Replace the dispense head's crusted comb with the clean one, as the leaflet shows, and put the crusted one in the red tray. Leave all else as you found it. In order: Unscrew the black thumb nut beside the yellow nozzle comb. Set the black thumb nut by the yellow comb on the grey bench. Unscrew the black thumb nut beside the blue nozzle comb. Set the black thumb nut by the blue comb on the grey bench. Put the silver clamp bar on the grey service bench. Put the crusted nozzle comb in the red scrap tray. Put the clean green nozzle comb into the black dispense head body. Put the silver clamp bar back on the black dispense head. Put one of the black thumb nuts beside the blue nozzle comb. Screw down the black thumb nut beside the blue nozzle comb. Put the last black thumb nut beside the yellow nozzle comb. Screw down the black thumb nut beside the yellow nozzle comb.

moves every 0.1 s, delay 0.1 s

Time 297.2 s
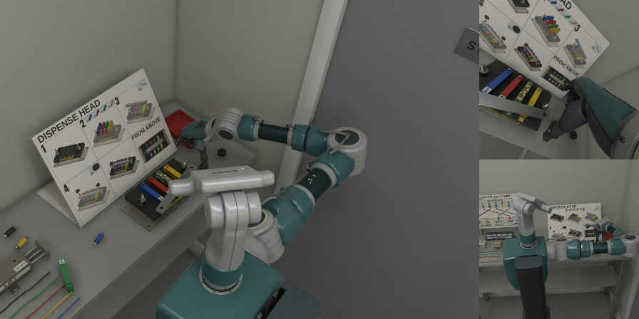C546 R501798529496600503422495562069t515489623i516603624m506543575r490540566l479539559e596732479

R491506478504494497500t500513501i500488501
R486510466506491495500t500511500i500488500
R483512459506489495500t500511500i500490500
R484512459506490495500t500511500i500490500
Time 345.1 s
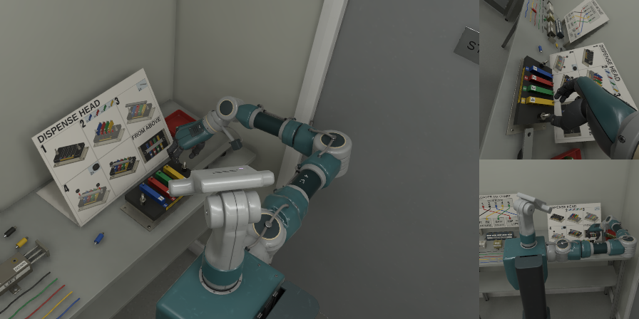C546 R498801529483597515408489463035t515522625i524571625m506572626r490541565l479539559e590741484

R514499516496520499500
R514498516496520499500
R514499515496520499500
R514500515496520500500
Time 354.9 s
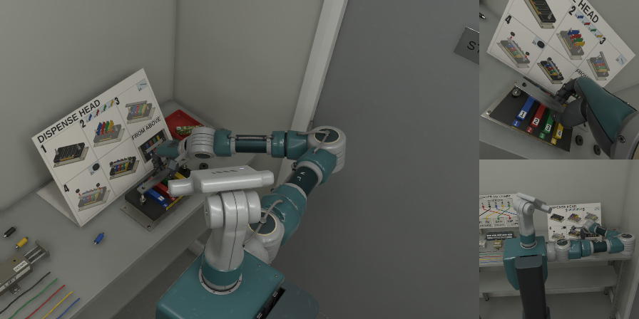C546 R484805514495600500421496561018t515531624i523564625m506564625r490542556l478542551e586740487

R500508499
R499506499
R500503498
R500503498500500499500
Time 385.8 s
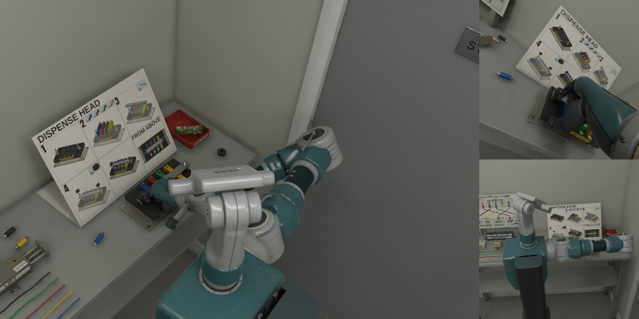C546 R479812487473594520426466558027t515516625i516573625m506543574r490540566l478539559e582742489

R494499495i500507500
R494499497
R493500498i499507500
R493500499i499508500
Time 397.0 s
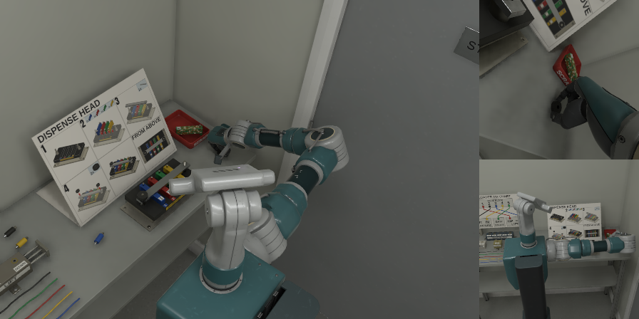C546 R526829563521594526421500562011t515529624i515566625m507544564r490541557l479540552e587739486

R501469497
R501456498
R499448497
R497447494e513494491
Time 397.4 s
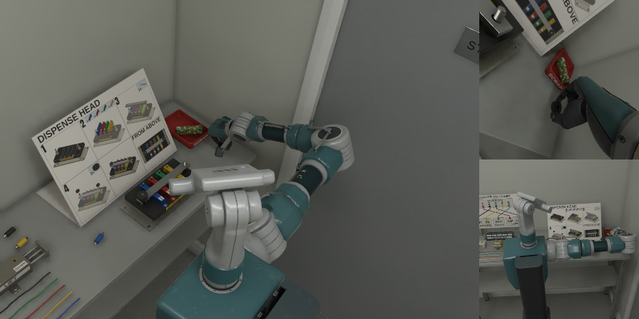C546 R526815563521594526422500562011t515529624i515566625m507545563r490542556l478541551e591734483

R489457485
R477474473
R467490463
R463497459
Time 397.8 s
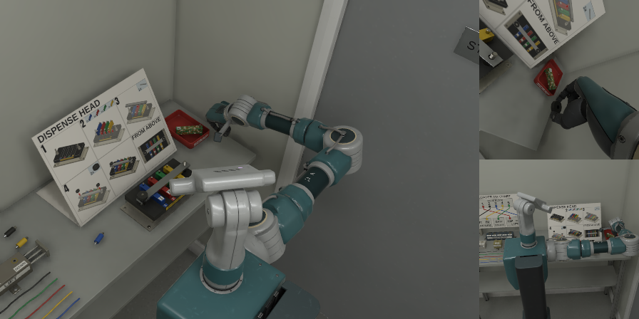C546 R520800555521594526421500562011t515529624i515566625m507545563r490542556l478541551e594733481

R463499459
R463500459
R465501461
R470504465
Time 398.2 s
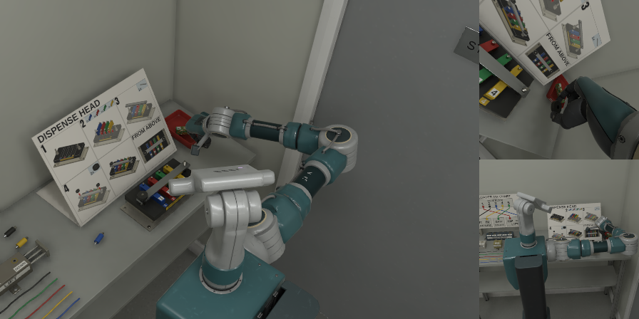C546 R504800539521594527421500562011t515529624i515566625m507545563r490542556l478541551e589736485

R478507474
R488510485
R496510493
hold
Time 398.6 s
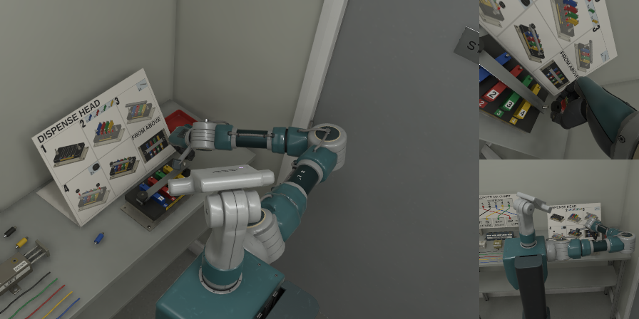C546 R497803530521594526422500562011t515529624i515566625m507545563r490542556l478541551e586738487

R500501498
hold
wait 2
R500500499501500500500
R500502499502500500500
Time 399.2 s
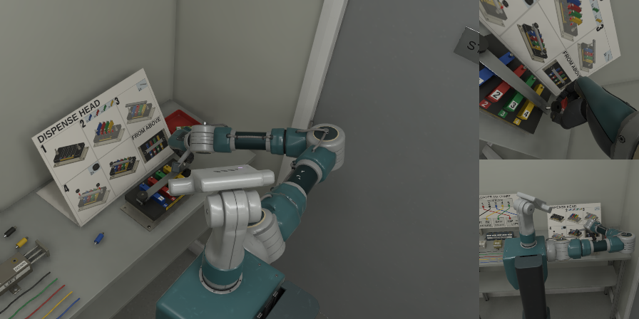C546 R496804530521594527422500562011t515529624i515566625m507545563r490542556l478541551e585738487

R500504498502500500500
R501503498
R501503499501500500500
R501504499
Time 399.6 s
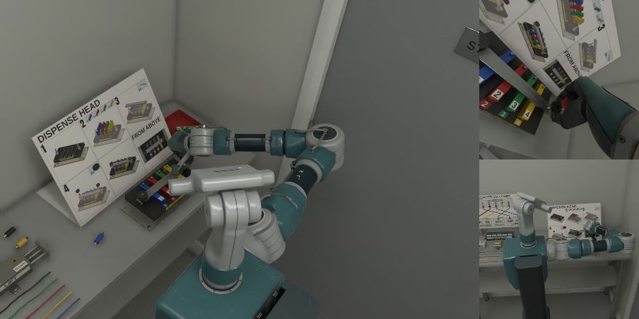C546 R497806530521594528421499562011t515529624i515566625m507545563r490542556l478541551e585739487

R500505498
R500505498
R500504499
R500504499
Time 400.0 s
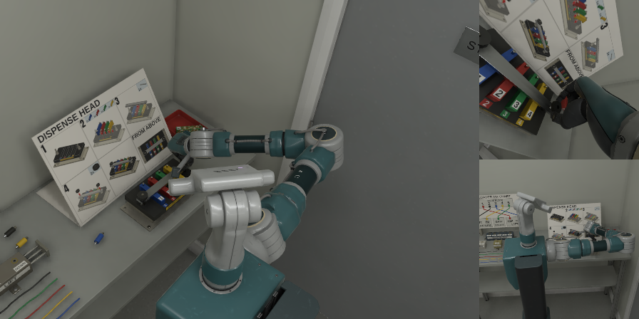C546 R497808530521593529421499562011t515529624i515566625m507545563r490542556l478541551e585739488

R500503499
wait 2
Rt500510497i501490497
Rt500501500i500500501
Rt500499500i500501500
Rt500499500i500502500
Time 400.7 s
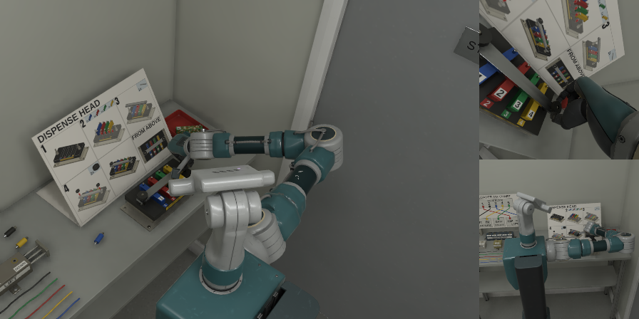C546 R497809530521593529422499562014t515526625i515567626m507545563r490542556l478541551e585739488

Rt500499500
Rt500498500i500503500
R500499498t500491500i500508500m500499504r500499504l500500502
Rt500489500i500509500m500500506l500499503
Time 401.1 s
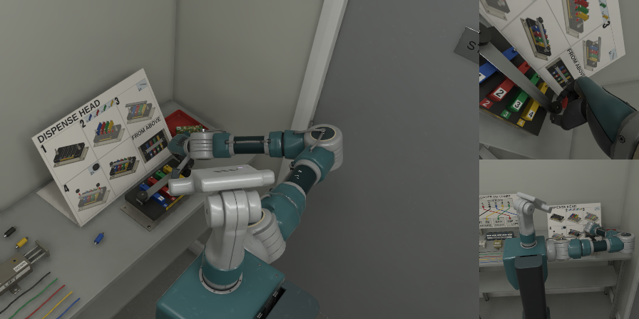C546 R497809530521593529421499562020t515523625i515571626m507544564r490542557l478541552e585739488

Rt500492500m500500506r501497504l501498506
Rt500497500m500500506r500499505
Rm500499505l500500503
Rr500501503l500500502
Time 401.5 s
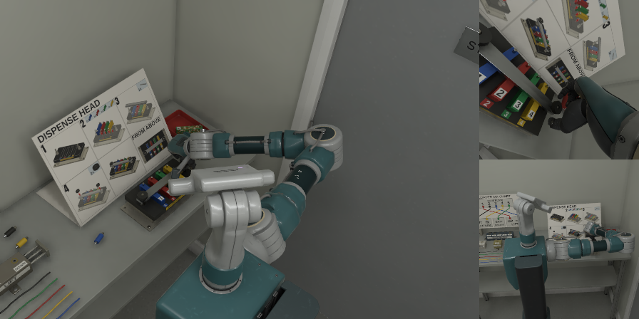C546 R497809530521593529421499562030t515515625i515577626m507544572r490540564l479539557e585739488

Rm500500502r500500502l500500502
Rr500500502
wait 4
R500500498500499503500
R501500498499499506500
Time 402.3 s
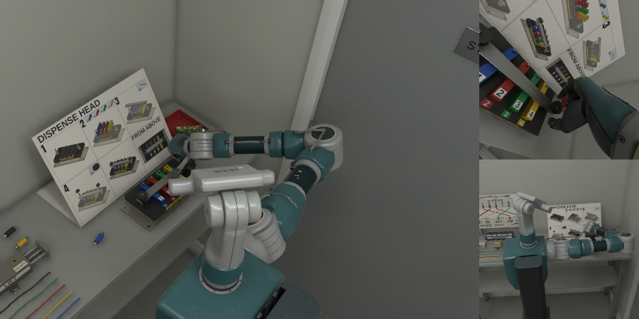C546 R496809530520594529421498562030t515515625i515577626m507543574r490540566l478539559e585739487

R503501499498499511500
R503502500498498515500
R504503500497497518500
R504503499497497519500
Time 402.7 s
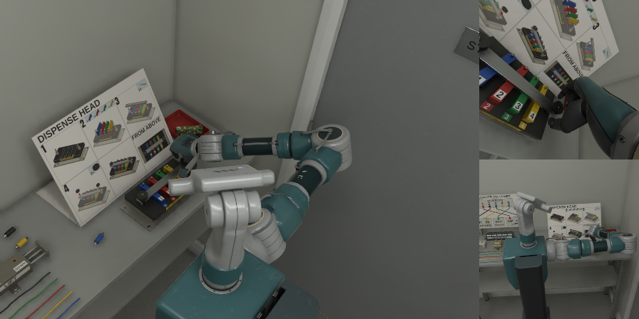C546 R497810530501597526421485560030t515515625i515577626m507543574r490540566l478539559e590735484

R503503499497498519500
R502503499497498517500
R502503499497498514500
R502502499498498510500
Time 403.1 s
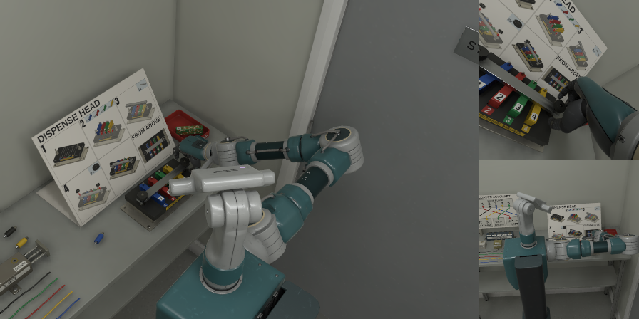C546 R497812531477595521425469559030t515515625i515577626m507543574r490540566l478539559e595733481

R501501498499499506500
hold
hold
hold
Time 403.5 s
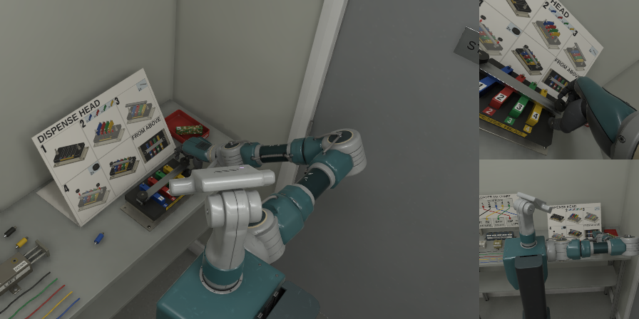C546 R497812530472594520426466558030t515515625i515577626m507543574r490540566l478539559e595734480

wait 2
R504498497
R509498495500499499500
R517498497
R521499499
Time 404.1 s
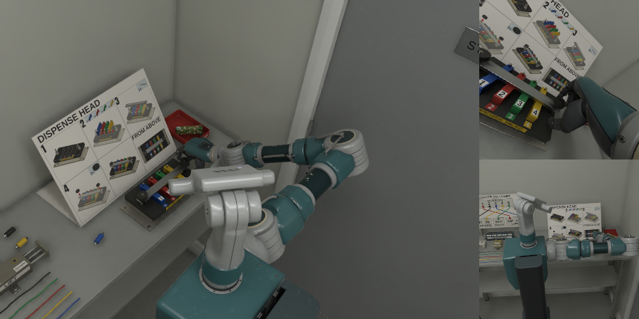C546 R499812529473594520426466558030t515515625i515578626m507543574r490540566l478539559e597733479

R522499496
R519499489i500494500
R511498481i500492500
R500498476i501491500
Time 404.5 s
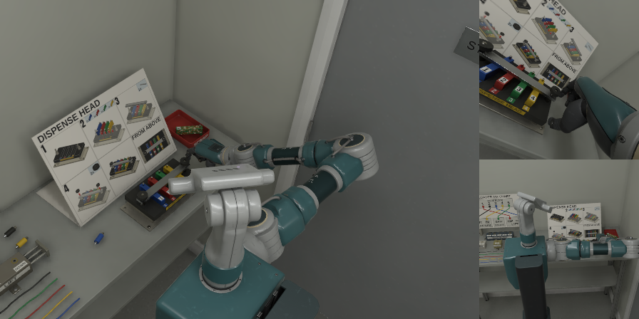C546 R508812527473594520426466558031t515515625i514580626m507543574r490540566l478539559e603731473

R488499479i502494499
R480499487
R480500499i500502500
R483500508t500501500i500505501
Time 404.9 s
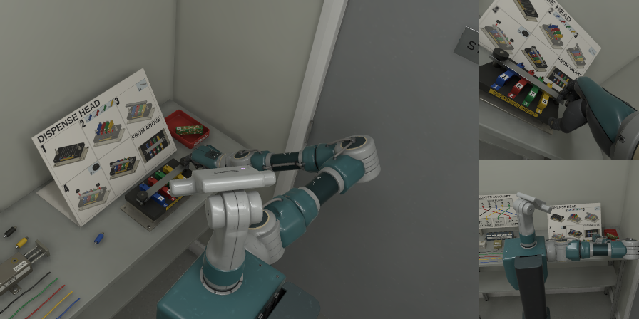C546 R502812521472594519426466558027t515515625i516572625m507543574r490540566l478539559e601732475

R491500517i499506501
R500500521500501500500i499507501
R511500519i498507501
R520499514i498504500
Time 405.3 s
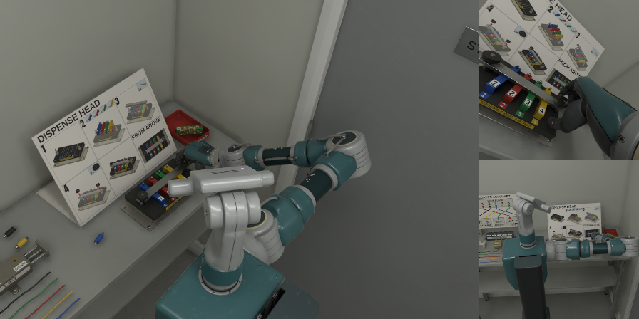C546 R500812528472594519425466557031t515516625i516581626m507543574r490540566l478539559e598733478

R522499501i498499499
R519498490i499495499
R510499481i500493500
R501498477i501492500
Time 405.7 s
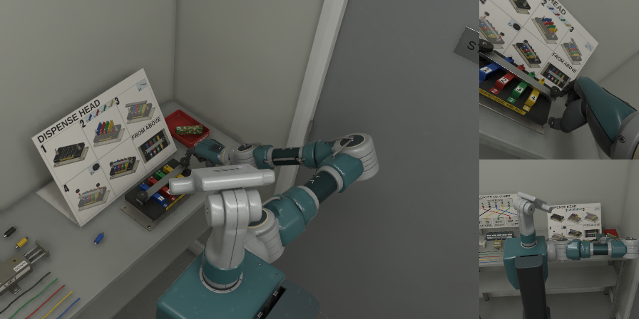C546 R508812527473594520426466559032t515516625i513583625m507543574r490540566l478539559e603731473

R489499479i502492500
R480499484
R478500498i501499500
R483500509i501502500
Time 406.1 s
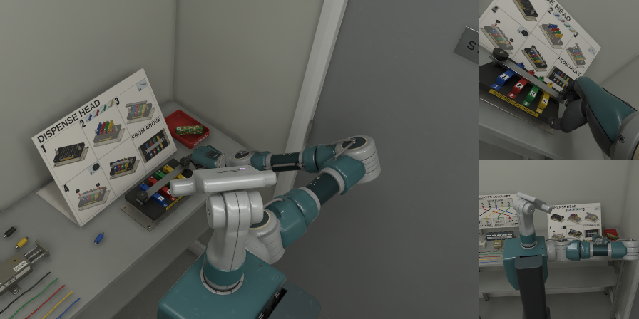C546 R502812521472594520426466558027t515516625i515573625m507543574r490540566l478539559e601733475

R492500517i500504501
R500500520i499506501
R511500519i498507501
R520500514i498504500
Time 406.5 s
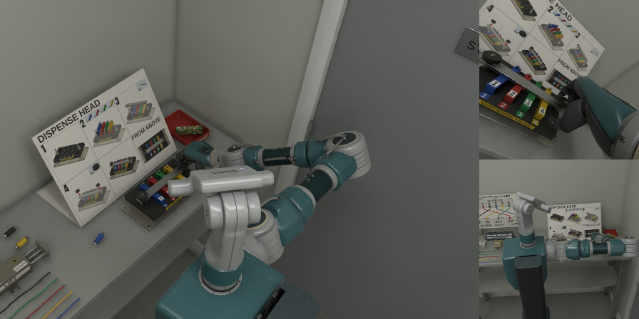C546 R500812528472594519425466557030t515516625i516580626m507543574r490540566l478539559e598733478

R524499502i498500499
R520498490i499496499
R511498481i500493499
R501499477i501492500
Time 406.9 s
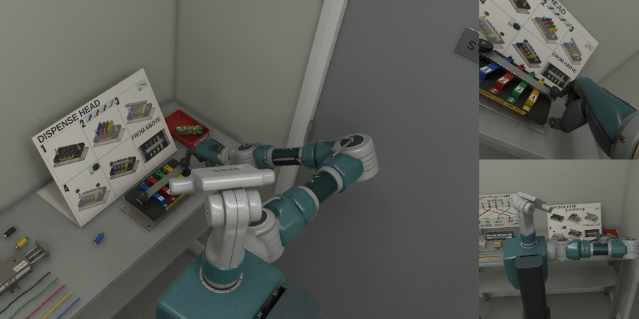C546 R508812527473594520426466559032t515516625i513582625m507543574r490540566l478539559e603732473

R489499479i502493500
R480499485i502496500
R478500497
R483501508i500503501
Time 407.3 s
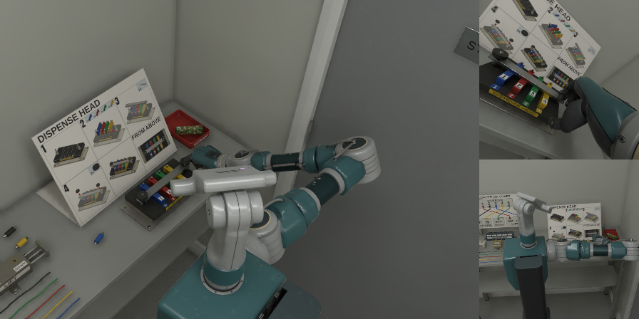C546 R502812522473594520426466558027t515516625i515572624m507543574r490540566l478539559e601733475

R492500517i500504501
R501499520i499506501
R512499518i499507501
R520500513i498504500
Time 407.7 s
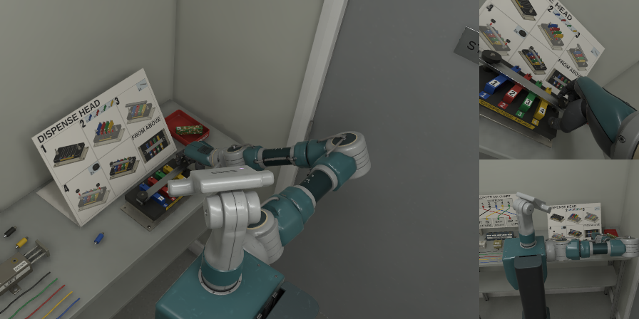C546 R500812528472594519425466557030t515516625i516580626m507543574r490540566l478539559e598733477

R523499501
R520499490i498495499
R511499481i499492500
R501498477i501491500e509503491
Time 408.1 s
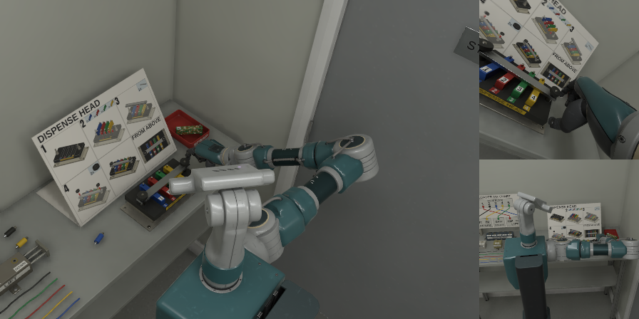C546 R508813527473594520426466559032t515516625i513583625m507543574r490540566l478539559e603732473

R489498479i502492500e501506499
R480499485i502495500
R479500497i501499500
R483501508i501502500
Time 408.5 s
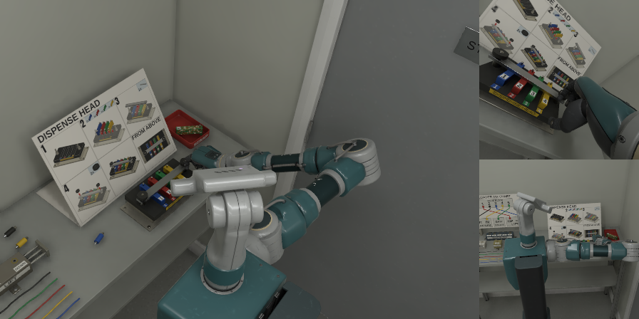C546 R502812522473594520426466558026t515516625i515572625m507543574r490540566l478539559e602734474

R491501516i500504500
R500500520i499507500
R512499519i498508500
R521499514i497506500
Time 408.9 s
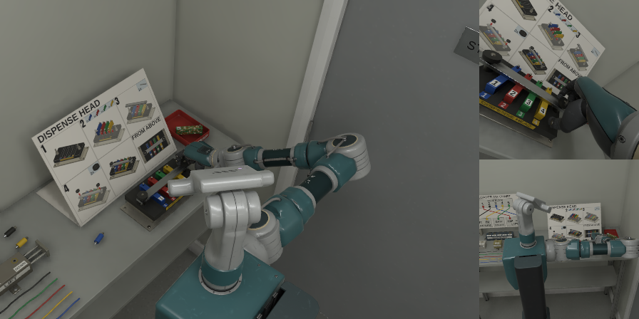C546 R500813528472594519425467557030t515516625i516580625m507543574r490540566l478539559e598734477

R524499502
R520499491i499496500
R512499489i500493500
Ri501492500
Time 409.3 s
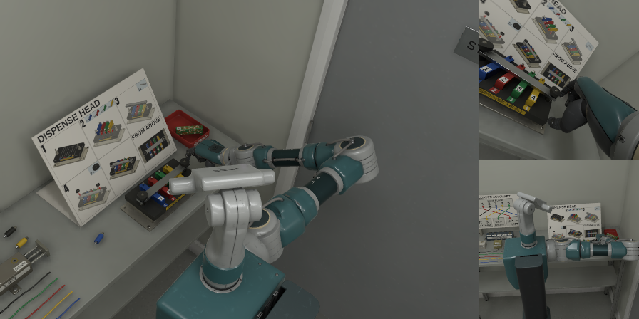C546 R508812528473594520426466558032t515516625i513582625m507543574r490540566l478539559e603733473

Ri502493500
Ri502495500
R500499497
R499499490
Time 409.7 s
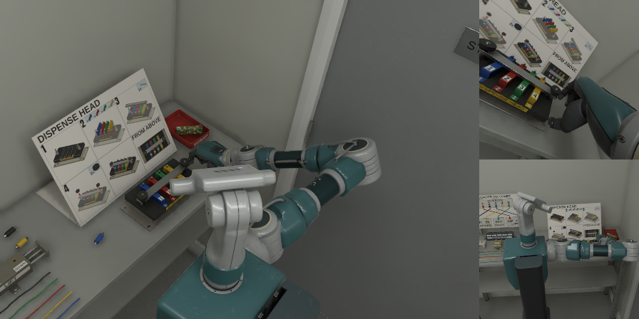C546 R508812527473594520426466558028t515516625i514575625m507543574r490540566l478539559e603733472

R496499483
R489499482i501501501
R482499487i501503501
R481500499
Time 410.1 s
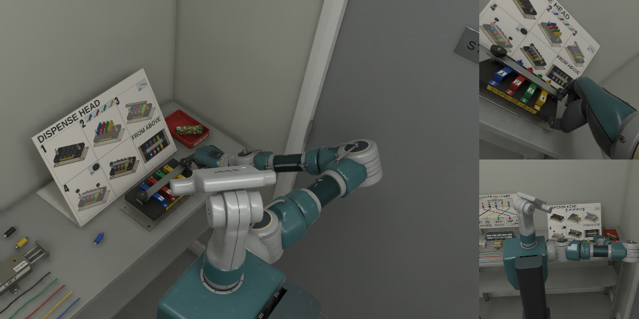C546 R504812521473594520426466558027t515516625i515573625m507543574r490540566l478539559e603734473

R483500509i500505500
R491500517
R499500520i499506500
R503499515i498507500
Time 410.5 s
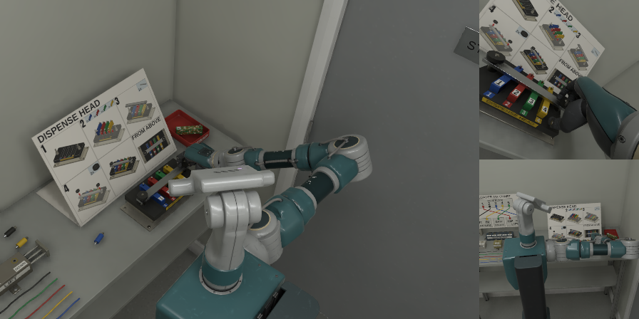C546 R499813526472594519425466557029t515516625i517577626m507543574r490540566l478539559e598735477

R504499508
hold
Ri499499500
Ri499497500
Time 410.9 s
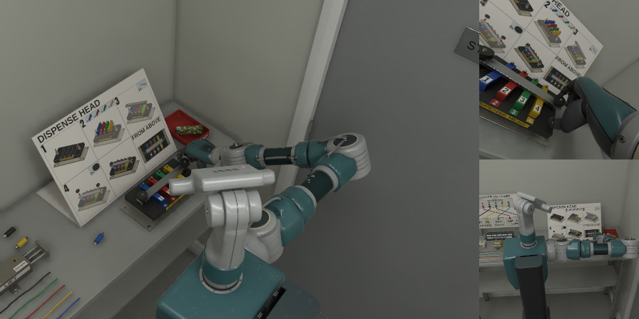C546 R500813528473594519426466558031t515516625i515582625m507543574r490540566l478539559e598735477

hold
R502499499i500496500
R504499501i501495500
R506499502
R506499502i501494500
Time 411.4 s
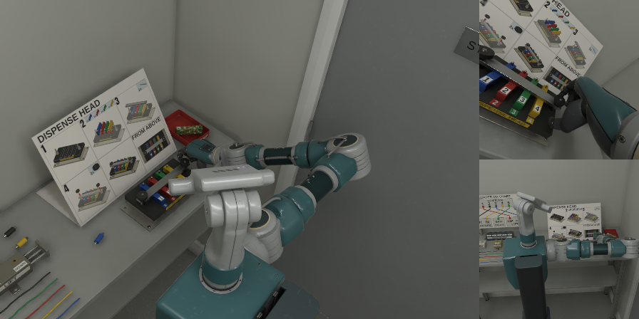C546 R501813529473594520426466558031t515516625i515581626m507543574r490540566l478539559e599735477

R507499501i500493500
R507499500
R508499500i500492499
R507499499i501491499
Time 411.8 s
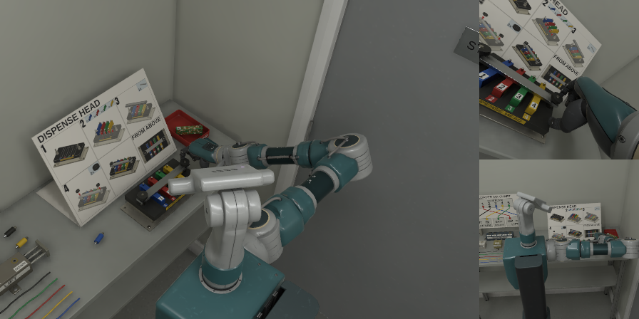C546 R503813530473594520426466558031t515516625i514581626m507543574r490540566l478539559e600734476

R507499497
R506499495i501492499
R506499494
R505499494
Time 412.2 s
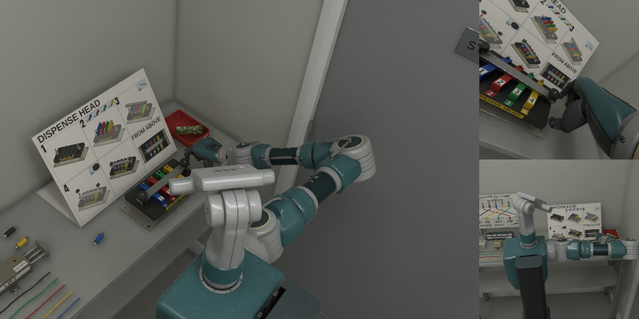C546 R506813530473594520426466559029t515516625i514577625m507543574r490540566l478539559e601734474

R504499493i502496500
R503499493
R502499492i502499500
R501499493
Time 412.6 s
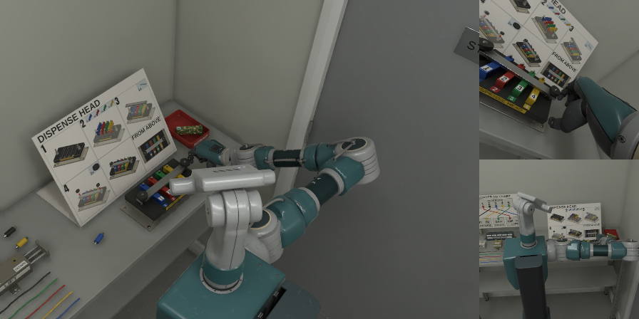C546 R508813528473594520426466558026t515516625i516572625m507543574r490540566l478539559e603733473

R500499493i500503501
R500499493i500503501
R499500492i500504501
R497500492i500504500
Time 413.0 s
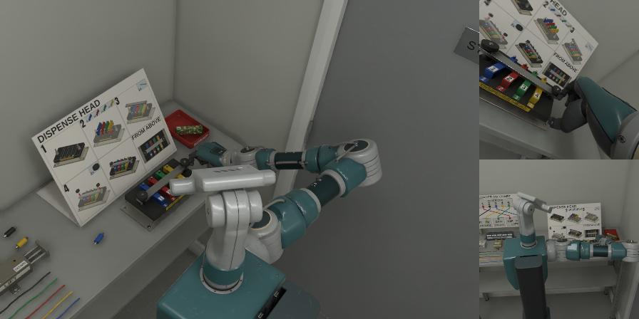C546 R508812526473594520426466558027t515516625i515574625m507543574r490540566l478539559e604734471

R496499492i500504500
R495499493i500504500
R495499494i500505500
R494499495
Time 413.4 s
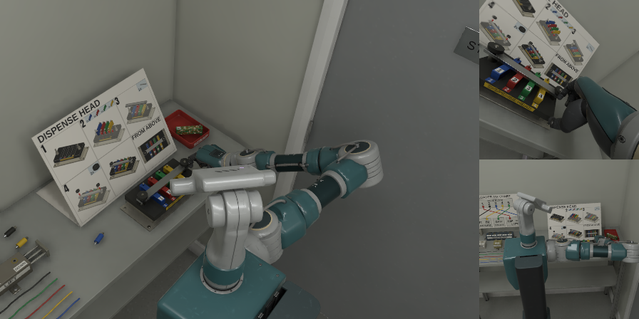C546 R507813523473594520426466559028t515516625i515575625m507543574r490540566l478539559e604734471

R493499495i500505500
R492499496
R493499497i500506501
R492499499
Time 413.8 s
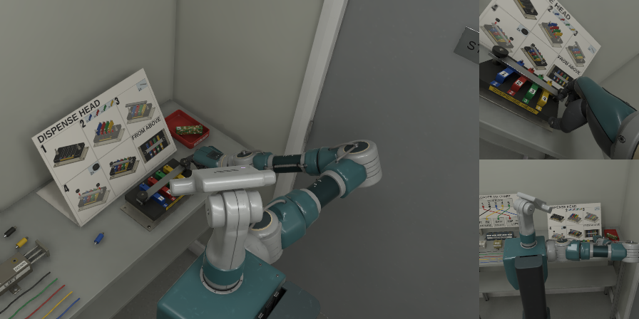C546 R505812522473594520426466558028t515516625i515575625m507543574r490540566l478539559e603734472

R492499500i500507501
R492500501i500508500
R493500503i500509500
R493500504
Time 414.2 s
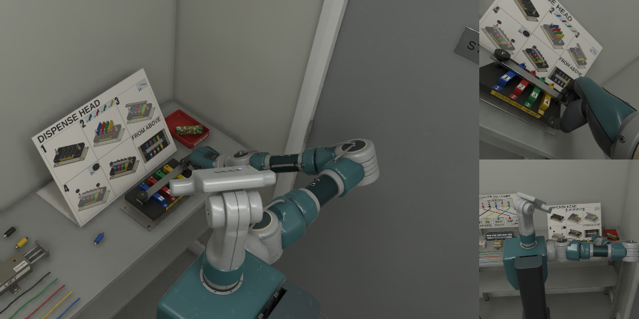C546 R502812521472594519426466558028t515516625i516576625m507543574r490540566l478539559e602735474

R494499505i499508500
R496499506
R497500506i498505500
R498500505i498501500
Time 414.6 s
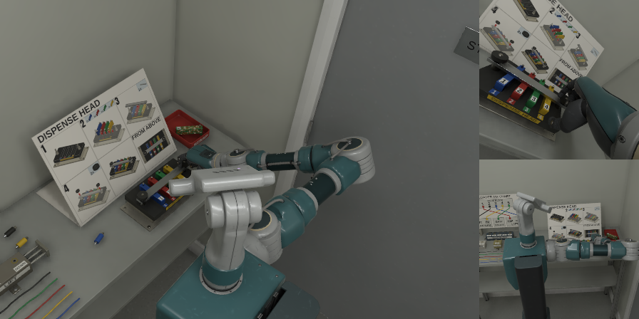C546 R500812523472594519426466558032t515516625i516583626m507543574r490540566l478539559e600735476

R499499506i498500500
R500499507i498499500
R501499507i498499500
R502500508
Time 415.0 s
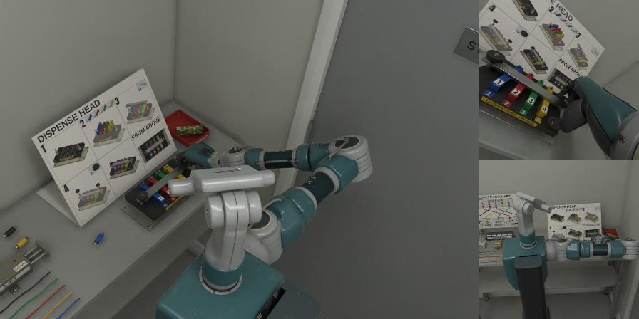C546 R499812525472594519425466557031t515516625i516580626m507543574r490540566l478539559e599735477

R504500508i498500500
R506500508i498500499
R508500508
R509500508i497499499
